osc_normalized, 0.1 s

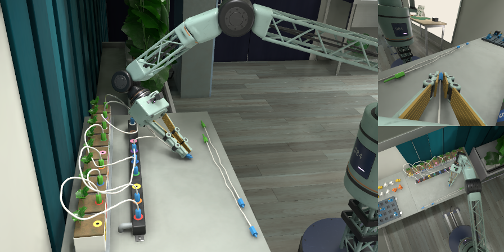R 819 -70 852, -58 58 -57, 71 71 0, 13. Base. Camera 1007 1041 1583, -16 -86 -49, -99 16 4

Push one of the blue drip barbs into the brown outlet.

[0.032, -0.028, 0.051, -0.090, -0.090, -0.001, 1.00, 0.000, 0.000, 0.000]
